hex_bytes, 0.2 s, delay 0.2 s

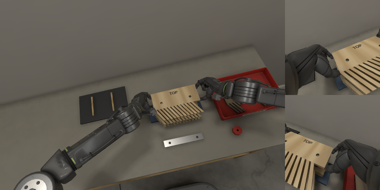R 155 700 333, -46 89 -9, -18 0 98, 27, tips 12 12 104, 13 67 105, 5 37 62, -8 34 56, -18 33 50. L -44 702 293, 45 89 10, 21 0 -98, 27, tips 12 -12 105, 13 -67 105, 6 -36 62, -8 -34 55, -18 -33 50. Base. Camera 814, -10 90 43, 99 11 0

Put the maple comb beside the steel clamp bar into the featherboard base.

7C1800873800800800AA98008008008008008008008008008008008008008008007C080487B800800800A947F37F980A800800800800800800800800800800800800800800800
